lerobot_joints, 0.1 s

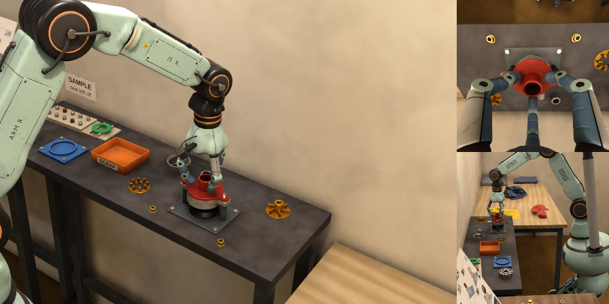R joints 7 17 99 1 55 -80, 466 -63 94, 0 -1 -100, 30 95 -1, 48, tips 0 -32 147, 27 16 146, -28 16 146. Torso joints 232. Base. Camera -273 -872 855, 60 60 -53, 73 -68 5
{"j1.pos": 7.4, "j2.pos": 16.8, "j3.pos": 98.9, "j4.pos": 1.1, "j5.pos": 54.8, "j6.pos": -80.4, "grip.pos": 34, "thumb_x.pos": 0.0, "thumb_y.pos": -31.9, "thumb_z.pos": 146.6, "index_x.pos": 27.4, "index_y.pos": 15.9, "index_z.pos": 146.4, "middle_x.pos": -27.9, "middle_y.pos": 16.0, "middle_z.pos": 146.4, "t1.pos": 232.1, "forward.pos": 0.0, "left.pos": 0.0, "turn_left.pos": 0.0}

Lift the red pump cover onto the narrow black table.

{"j1.pos": 7.5, "j2.pos": 16.8, "j3.pos": 98.9, "j4.pos": 1.1, "j5.pos": 54.8, "j6.pos": -80.4, "grip.pos": 30, "thumb_x.pos": 0.0, "thumb_y.pos": -26.9, "thumb_z.pos": 146.7, "index_x.pos": 23.4, "index_y.pos": 13.9, "index_z.pos": 146.4, "middle_x.pos": -23.9, "middle_y.pos": 14.0, "middle_z.pos": 146.4, "t1.pos": 232.1, "forward.pos": -0.2, "left.pos": 0.1, "turn_left.pos": 0.0}
